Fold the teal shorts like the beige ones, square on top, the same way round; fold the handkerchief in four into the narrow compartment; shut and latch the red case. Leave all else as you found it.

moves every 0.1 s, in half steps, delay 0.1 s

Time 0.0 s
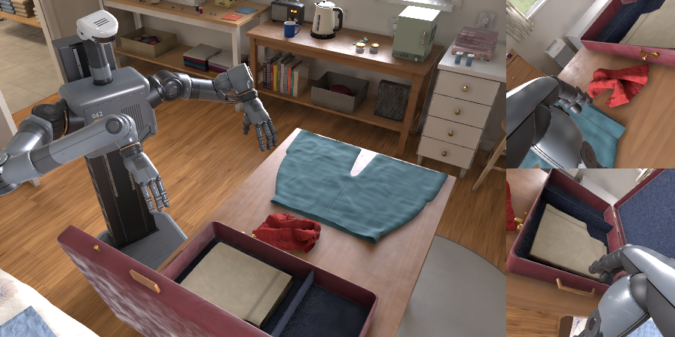C538 R423710486501600500559499419096t517487622i529606624m506607625r482607621e325679472 L498707553500600500442500581096t517513622i529394623m506393625r482393621e474711647

hold
R502504490
R506512473498502500500
R512524451496502497500
R518532432496502497500
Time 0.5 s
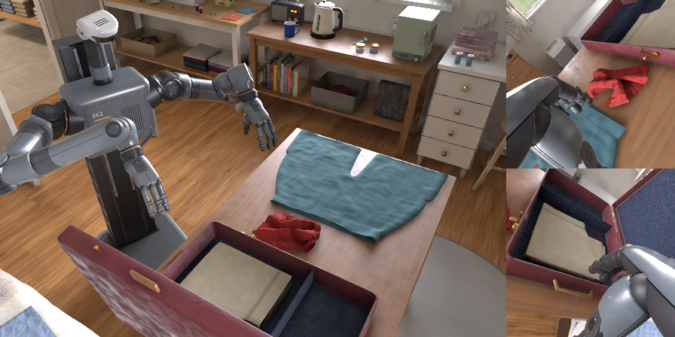C538 R424713480501600498558498419096t517487622i529606623m506607625r482607621e324680472 L498707553500600500442500581096t517513622i529394623m506393625r482393621e474711647

R520536422496504497500
R520536420495504497500
R520538420495504497500
R520538420495504495500
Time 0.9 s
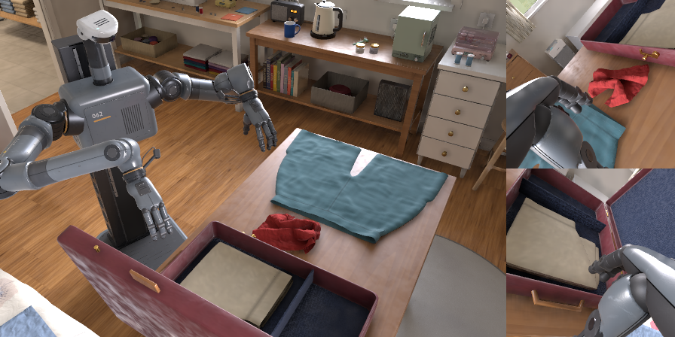C538 R429721463503600495556495417096t517487622i529606623m506607625r482607621e324683472 L498707553500600500442500581096t517513622i529394623m506393625r482393621e474711647

R516532432497504495500
R513524447496504497500
R508514469
R502506488
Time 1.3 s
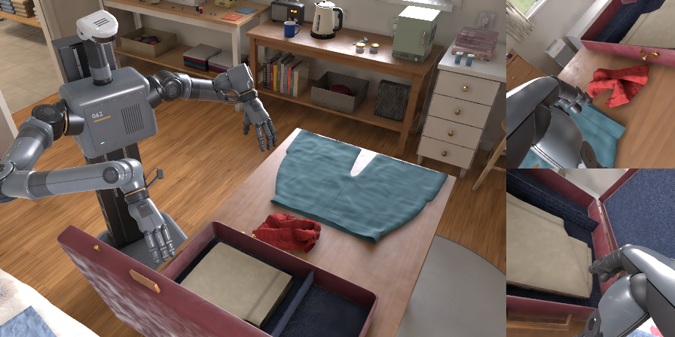C538 R431726451504600493554492416096t517487622i529606623m506607625r482607621e325686472 L498707553500600500442500581096t517513622i529394623m506393625r482393621e474711647

hold
hold
R498498502 L499498504
R493488503498500500500 L504494519500494500500
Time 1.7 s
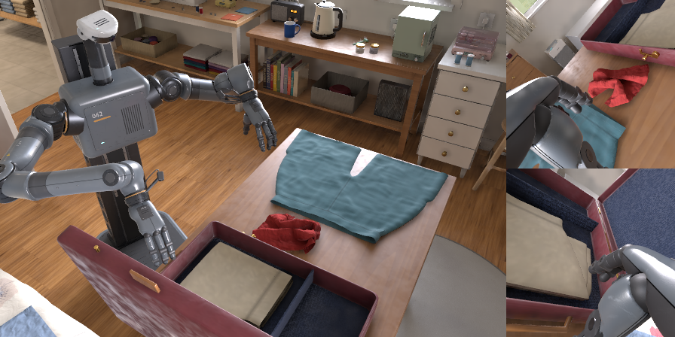C538 R431726451505600493554491416096t517487622i529606623m506607625r482607621e325686472 L498707553500600500442500581096t517513622i529394623m506393625r482393621e474711647

R484476507 L508486540498488498500
R471462512496500497500 L511476567499480496500
R462454515495500497500 L515472587499474496500e470508539
R458450514495500497500 L516470593498470498500e464488558
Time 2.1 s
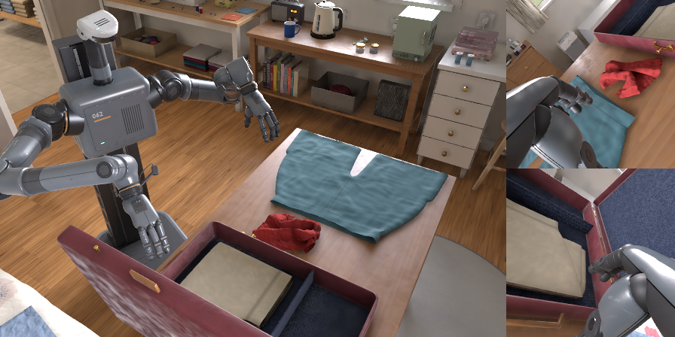C538 R427721452506599491554489416096t517487622i529606623m506607625r482607621e321684473 L500703564502600499433502574096t517513622i529394623m506393625r482393621e471714650

R460450514496500497500 L517468595499470496500e458472567
R460450514496500497500 L518468593499472496500e457476561
R460450514495502497500 L518468593499472496500e457482551
R460450514 L518470593499472496500e456482546
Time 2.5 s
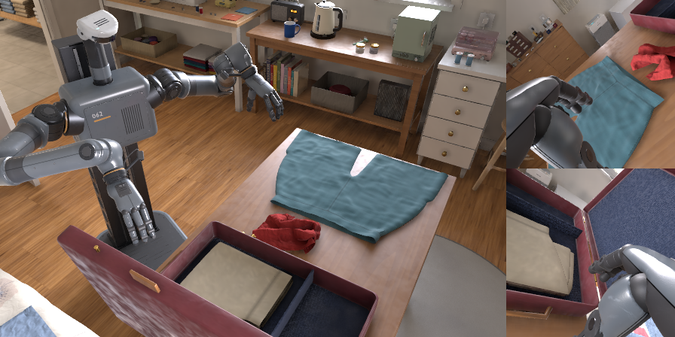C538 R417708456509599486553484417096t517487622i529606623m506607625r482607621e310677475 L505696586506600497417506556096t517513622i529394623m506393625r482393621e460710665

R461450512496500497500 L518470593501472496500e456482544
R461452512495500497500 L516470593501472496500e457480540
R460452514494500499500 L516468591499470496500e455478540
R460450514496500499500 L516468591499470496500e458482534
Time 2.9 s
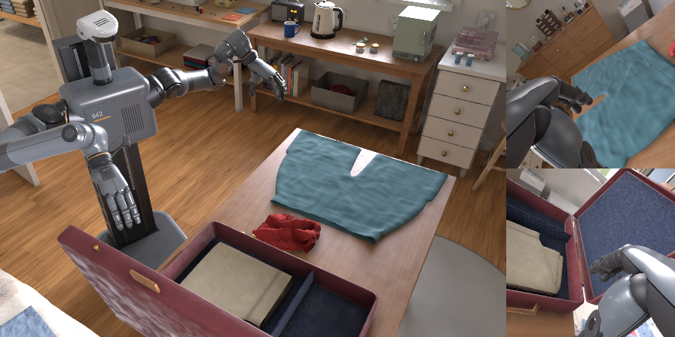C538 R410699458511598483552480417096t517487622i529606623m506607625r482607621e304673477 L509690604509600498409509539096t517513622i529394623m506393625r482393621e452708672

R460450514496500497500 L518470593499472496500e469492520
R463450513495502497500 L518470593499472496500e470490518
R463452513495502497500 L517470589499472496500e467482522
R469462512 L512476572498478498500e476484516
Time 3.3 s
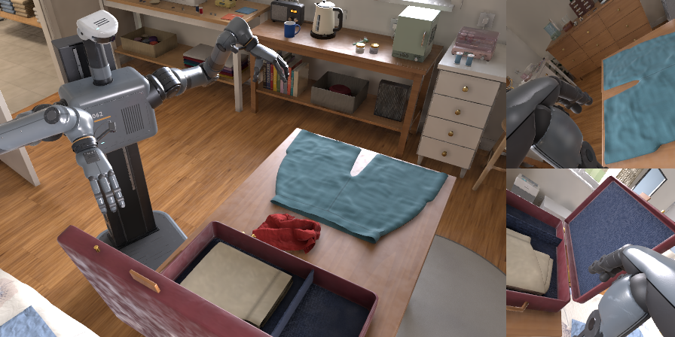C538 R401688461513597479551476418096t517487622i529606623m506607625r482607621e296668481 L513683624512599498403512519096t517513622i529394623m506393625r482393621e445705678

R478472508498500500500 L508484551500484498500
R489486502 L505492526
hold
hold
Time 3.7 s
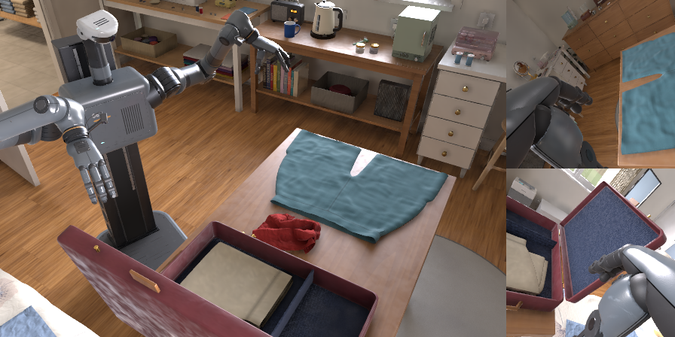C538 R397683463514597478551474418096t517487622i529606623m506607625r482607621e291665485 L515680633514599499401514509096t517513622i529394623m506393625r482393621e441703680

R500500500 L500500498
hold
hold
L500500498
L504502493498500500500
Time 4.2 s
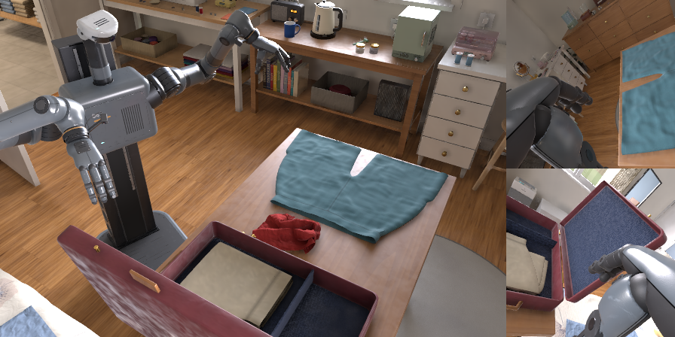C538 R397683463513597478551474418096t517487622i529606623m506607625r482607621e291665485 L515680633514599499401514509096t517513622i529394623m506393625r482393621e441703680

L506508479496504501500
L511514466495508503500e521510488
L516520450495510505500e530514482
L519524435493512505500e535514477
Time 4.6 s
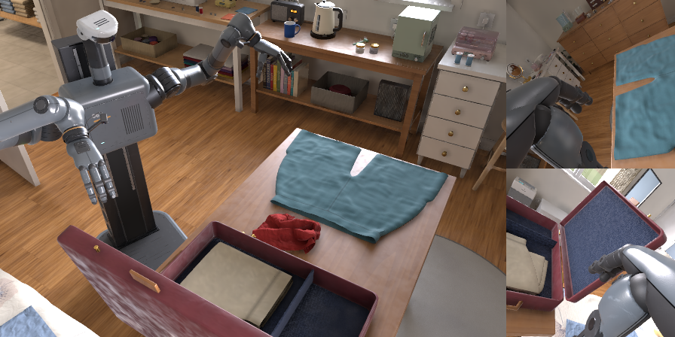C538 R397683463513597478551474418096t517487622i529606623m506607625r482607621e291665485 L517683626511599495402512514096t517513622i529394623m506393625r482393621e445704678

L518526420491516504500e541518469
L515526405491518504500e548518463
L514524393491520504500e551510461
L510522382491522506500e553506458
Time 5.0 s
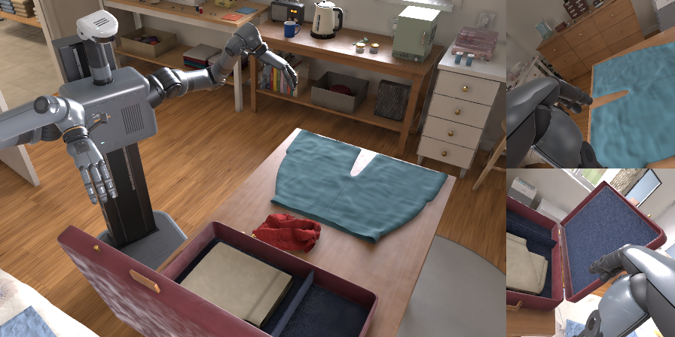C538 R397683463513597478551474418096t517487622i529606623m506607625r482607621e291665485 L520689606506599488404509526096t517513622i529394623m506393625r482393621e455707670

L501520374493524505500e557504448
L494518370495524503500e555500448
L487514371495524503500e554494446
L481512372496522501500e550490445
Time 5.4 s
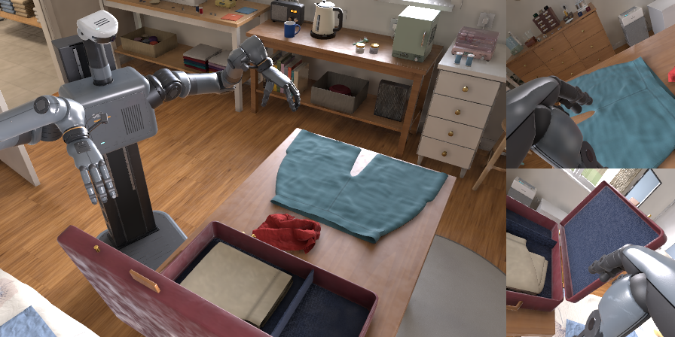C538 R397683463513597478551474418096t517487622i529606623m506607625r482607621e291665485 L519693578500599484410507542096t517513622i529394623m506393625r482393621e467706659

L474508376498520500500e548484444
L470508384500520498500e543478448
L468506394503518496500e539476449
L470506404503516496500e534472452
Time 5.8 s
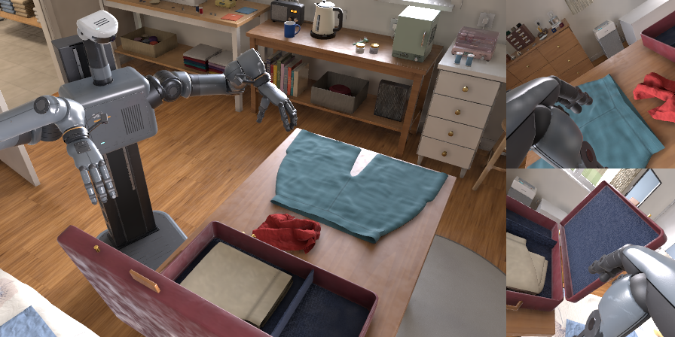C538 R397683463513597478551474418096t517487622i529606623m506607625r482607621e291665485 L512694553499599486416507555096t517513622i529394623m506393625r482393621e477701647

L472506417503512496500e529468459
L475506430505510495500e524468462
Re500506498 L479506441505508495500e521466467
L484506450503506495500e515466475
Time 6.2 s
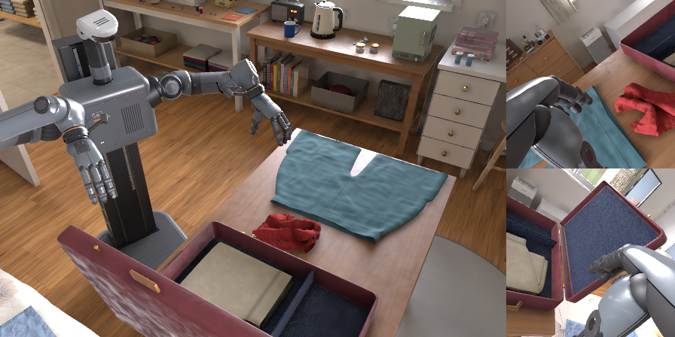C538 R397683463513597478551474418096t517487622i529606623m506607625r482607621e291665485 L507696538501600490421507561096t517513622i529394623m506393625r482393621e483693638

L488506461503504495500e510470480
Re500500500 L492504470503502495500e507472483
L496504479503500496500e507476487
L499504485503500496500e504484493
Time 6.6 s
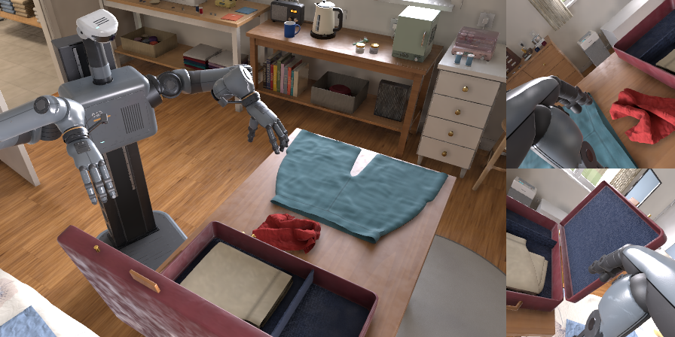C538 R397683463513597478551474418096t517487622i529606623m506607625r482607621e291665485 L505697531505600494422508562096t517513622i529394623m506393625r482393621e485687634

L500500488e503482495
L500502492500500498500e503488496
Le502494498
hold
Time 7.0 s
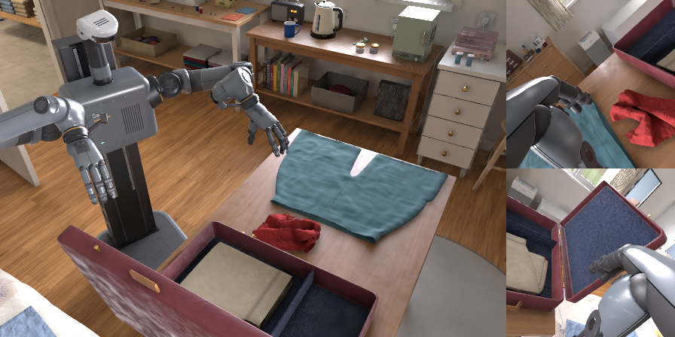C538 R397683463513597478551474418096t517487622i529606623m506607625r482607621e291665485 L505698529507600494422509562096t517513622i529394623m506393625r482393621e485684633

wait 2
B500500502
B500500508
B500500517
B500500526
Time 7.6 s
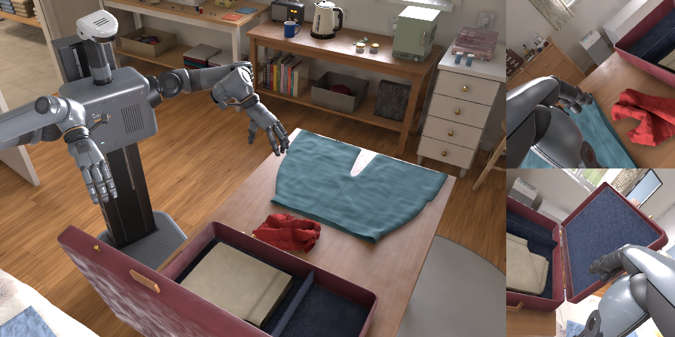C538 R400683463514597478552474419096t517487622i529606623m506607625r482607621e293665483 L506698532507600494421509561096t517513622i529394623m506393625r482393621e484684636

R504500503 L502500502 B500500534
B500500540
L502500502 B500500546
B500500552
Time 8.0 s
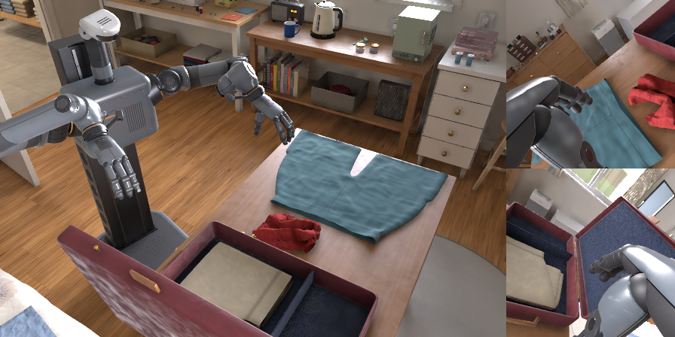C538 R415683469516597480562474426096t517487622i529606623m506607625r482607621e307665476 L513698550507600495415509551096t517513622i529394623m506393625r482393621e478684651

L500500502 B500500558
R502498502 B500500563
L500500502 B500500568
B500500573
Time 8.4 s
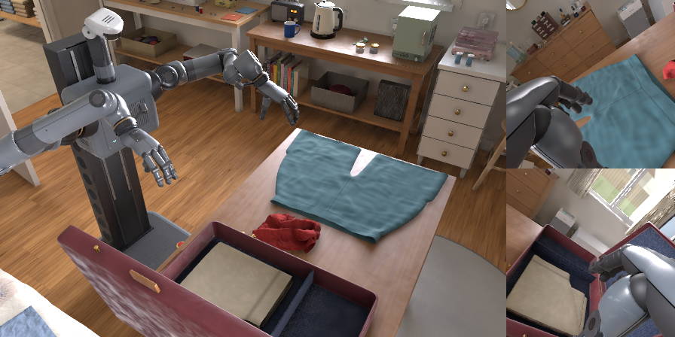C538 R438683482520597483574474438096t517487622i529606623m506607625r482607621e331665469 L519698580508600497406509534096t517513622i529394623m506393625r482393621e466684672

R500500500 B500500577
R500500500500498500500 L500500502 B500500580
B500500582
B500500583
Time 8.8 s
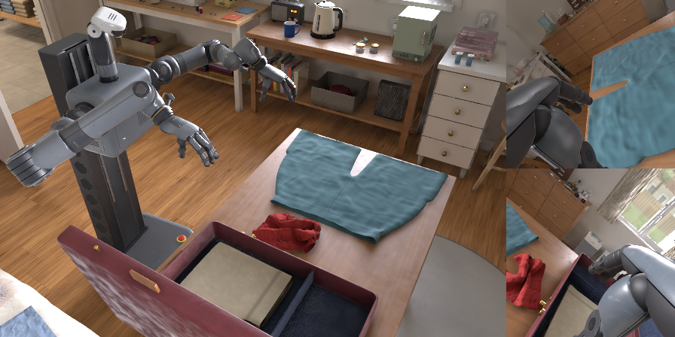C538 R463683504523597489587474458096t517487622i529606623m506607625r482607621e361665465 L518698618509600499401509511096t517513622i529394623m506393625r482393621e444684695

B500500584
B500500585
R500500502 B500500584
B500500582
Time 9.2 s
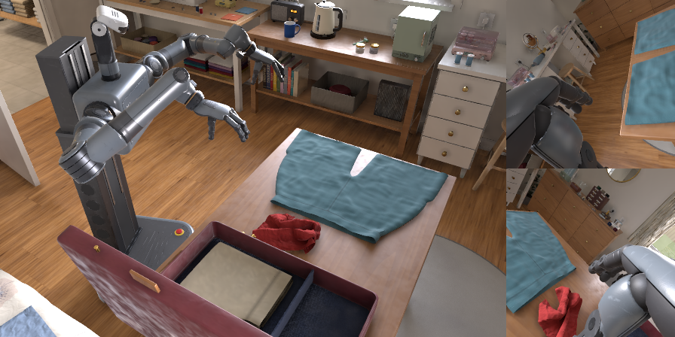C538 R482683533525597495595474482096t517487622i529606623m506607625r482607621e394665470 L507698657509600501401509486096t517513622i529394623m506393625r482393621e417684714

B500500580
B500500577
B500500573
B500500569
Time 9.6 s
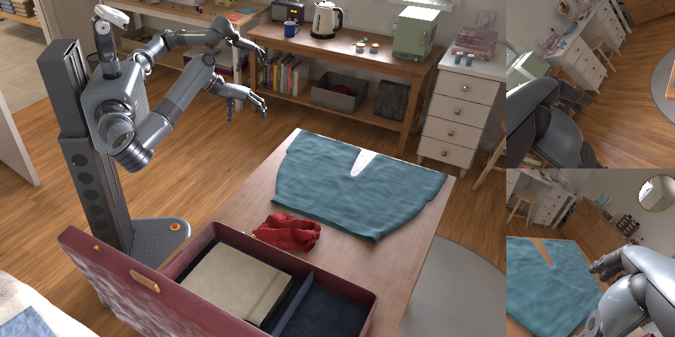C538 R493683563526597501597474504096t517487622i529606623m506607625r482607621e422665482 L489698690508600503407509463096t517513622i529394623m506393625r482393621e388684724

B500500564
B500500558
R498498498 L500498498 B500500552
B500500546
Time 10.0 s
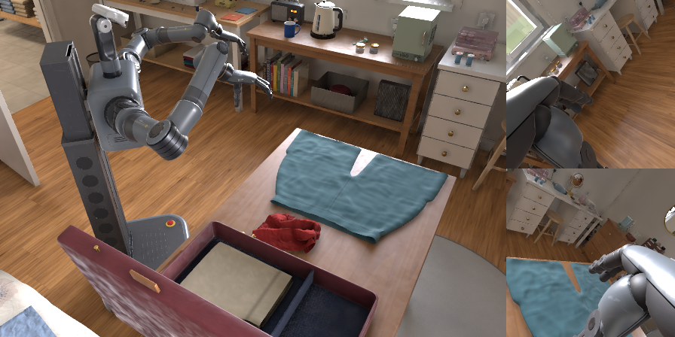C538 R497683588525597506594474521096t517487622i529606623m506607625r482607621e441665495 L469698712508600504415509447096t517513622i529394623m506393625r482393621e364684727

R500500498 B500500539
B500500532
R500500498 L500500498 B500500524
B500500517
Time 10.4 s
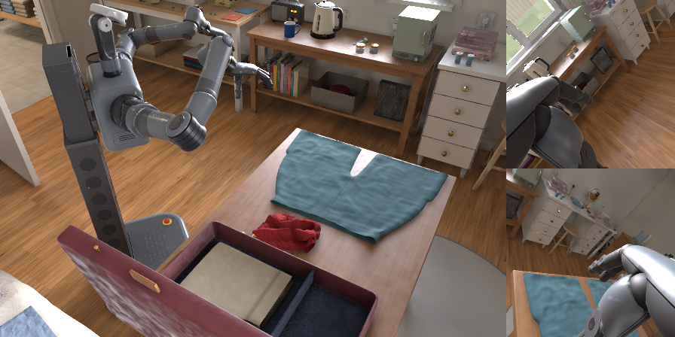C538 R497683602524597508592474531096t517487622i529606623m506607625r482607621e451665504 L457698722507600505421509439096t517513622i529394623m506393625r482393621e351684727

R501500496500502500500 L503500496 B500500509
B502500503
B507500499
B516500499
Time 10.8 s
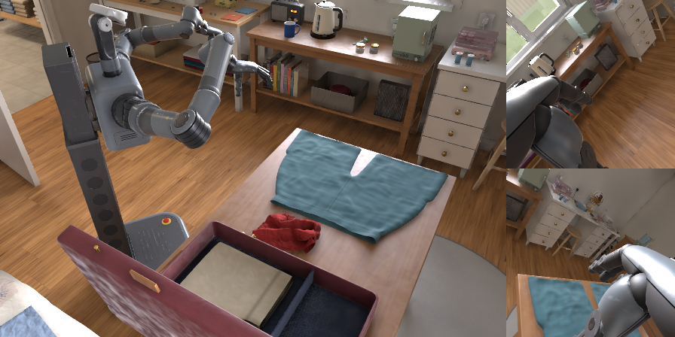C538 R497683604524597508591474532096t517487622i529606623m506607625r482607621e453665505 L455698724507600505422509438096t517513622i529394623m506393625r482393621e349684727

L504502503 B525500499
B534500500
B542500500
B549500500
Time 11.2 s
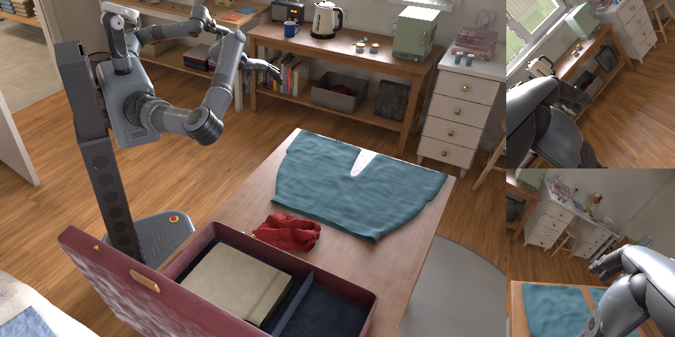C538 R510683610525597508591474532096t517487622i529606623m506607625r482607621e466665511 L469698730507600505422509438096t517513622i529394623m506393625r482393621e363684733

B555500500
B560500500
B563500500
B567500500
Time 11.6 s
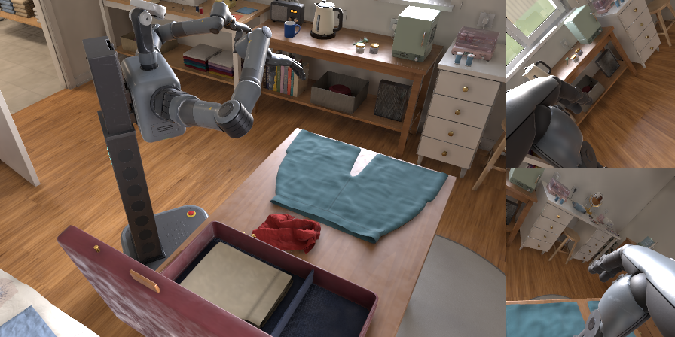C538 R534683620524597508591474532096t517487622i529606623m506607625r482607621e490665521 L493698740507600505422509438096t517513622i529394623m506393625r482393621e387684743

B569500500
B570500500
B569500500
B567500500
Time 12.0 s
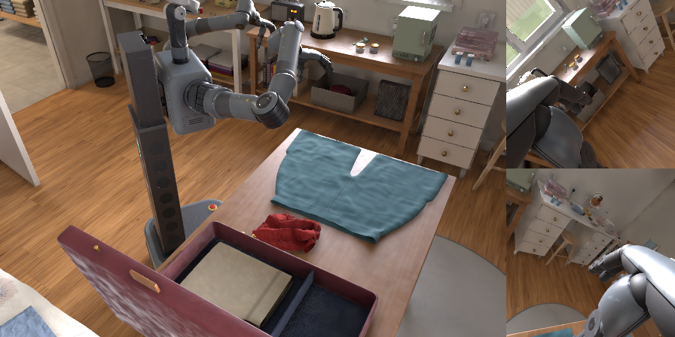C538 R559683631524597508591474532096t517487622i529606623m506607625r482607621e511665530 L517698751507600505422509438096t517513622i529394623m506393625r482393621e407684752

B564500500
B560500500
B555500501
B548500501
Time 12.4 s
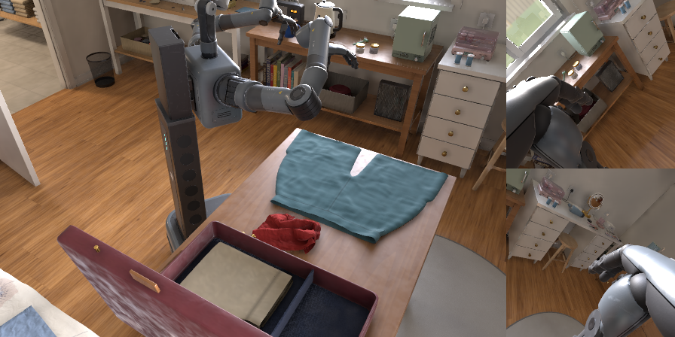C538 R587683643524597508591474532096t517487622i529606623m506607625r482607621e542665544 L545698763507600505422509438096t517513622i529394623m506393625r482393621e439684765

B541500500
B533500500
B525500500
B517500500
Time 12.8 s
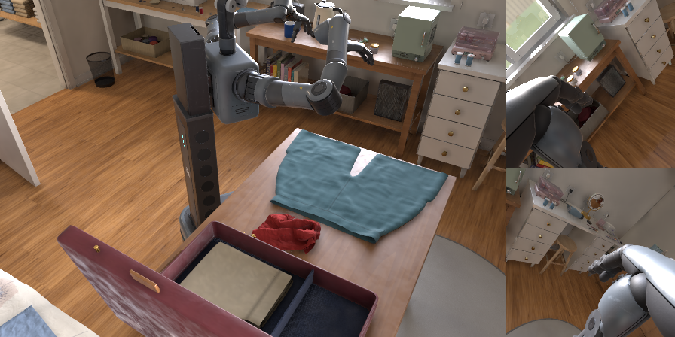C538 R600683649524597508591475532096t517487622i529606623m506607625r482607621e554665549 L558698768507600505422509438096t517513622i529394623m506393625r482393621e450684771

hold
B501500497
B499500490
B500500481
